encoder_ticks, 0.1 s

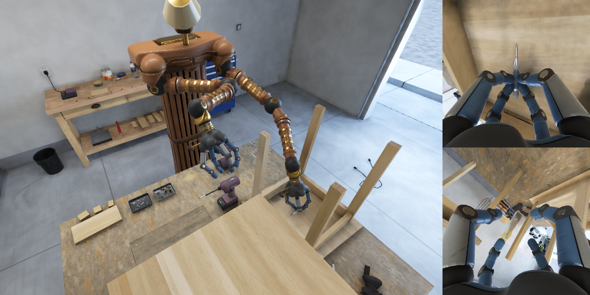R joints -51 93 75 107 121 81 31, 848 -222 517, 69 5 -72, -5 100 2, 88, tips 0 -53 178, 54 0 178, 0 54 178, -54 0 179. L joints 19 75 -103 46 -109 49 -96, 989 200 70, 43 1 -90, -62 -72 -31, 13, tips 0 16 175, 16 -3 176, 3 -16 176, -15 2 176. Torso joints 516. Camera 1406 -569 1225, -64 38 -66, 52 85 -2
1472,3104,2906,3268,3430,2970,2404,88,0,-53,178,54,0,178,0,54,178,-54,0,179,2268,2903,875,2571,809,2603,953,13,0,16,175,16,-3,176,3,-16,176,-15,2,176,516

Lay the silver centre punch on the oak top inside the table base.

1472,3104,2906,3268,3430,2970,2403,88,0,-53,179,54,0,178,0,54,178,-54,0,179,2254,2884,872,2536,800,2572,947,0,1,10,171,5,9,169,-8,-6,170,-6,-9,170,516
